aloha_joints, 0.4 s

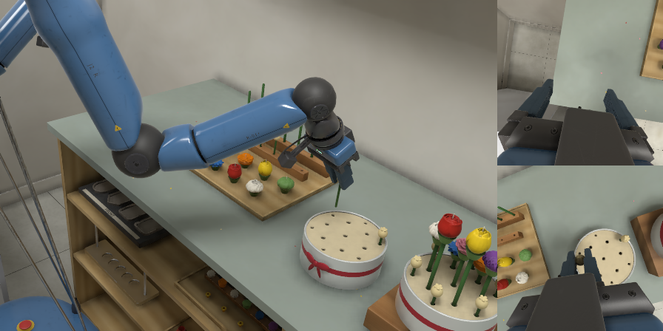R joints 41 16 102 14 -92 -27, 514 -518 171, 48 -9 -87, -18 -98 0, 17. L joints 4 -12 141 0 -105 -6, 400 238 194, 41 3 -91, -2 -100 -4, 94. Torso joints 705. Base. Camera -297 -1005 739, 63 58 -52, 71 -70 8
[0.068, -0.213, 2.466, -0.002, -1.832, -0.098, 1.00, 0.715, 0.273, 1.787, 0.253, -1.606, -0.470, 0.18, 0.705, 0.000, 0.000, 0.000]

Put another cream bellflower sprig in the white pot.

[0.068, -0.213, 2.465, -0.003, -1.832, -0.098, 1.00, 0.926, 0.347, 1.673, 0.336, -1.621, -0.662, 0.00, 0.705, 0.000, 0.000, 0.000]
